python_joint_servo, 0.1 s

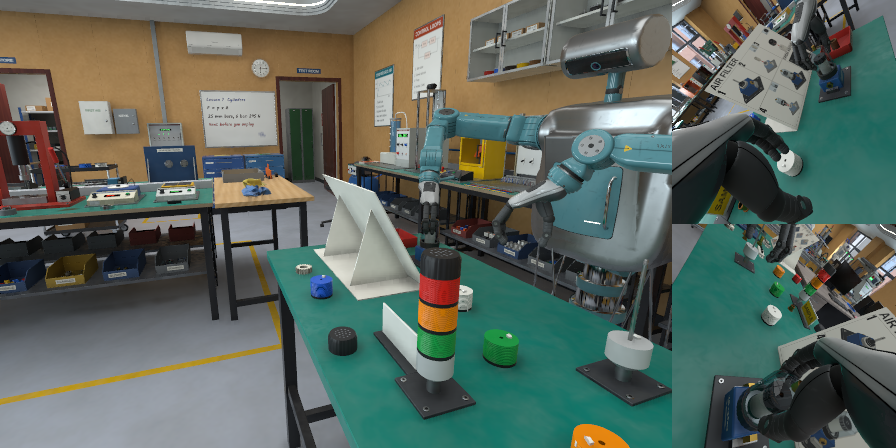R joints 115 52 -126 110 91 -28 2, 494 -187 116, 0 -1 -100, 60 80 0, 50, tips 15 14 124, 24 79 125, 7 79 125. L joints 86 53 -81 122 67 -59 27, 463 133 163, 0 0 -100, -71 71 0, 60, tips 15 -9 124, 21 -84 125, 4 -84 125. Torso joints 288. Base. Camera 1084 731 398, -29 -92 -25, -95 31 -2
right.servo_j([2.001, 0.916, -2.203, 1.916, 1.583, -0.494, 0.030])
right.gripper.move(0.050)
right.move_thumb(0.015, 0.014, 0.124)
right.move_index(0.024, 0.079, 0.125)
right.move_middle(0.007, 0.079, 0.125)
left.servo_j([1.493, 0.931, -1.412, 2.134, 1.173, -1.033, 0.474])
left.gripper.move(0.060)
left.move_thumb(0.015, -0.009, 0.124)
left.move_index(0.021, -0.084, 0.125)
left.move_middle(0.004, -0.084, 0.125)
torso.move(0.288)
base.move(0.000, 0.000, 0.000)

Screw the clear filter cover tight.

right.servo_j([1.911, 0.950, -2.080, 2.009, 1.163, -0.635, 0.602])
right.gripper.move(0.035)
right.move_thumb(0.016, 0.029, 0.123)
right.move_index(0.023, 0.071, 0.125)
right.move_middle(0.006, 0.072, 0.124)
left.servo_j([1.492, 0.932, -1.412, 2.133, 1.172, -1.031, 0.473])
left.move_index(0.021, -0.083, 0.125)
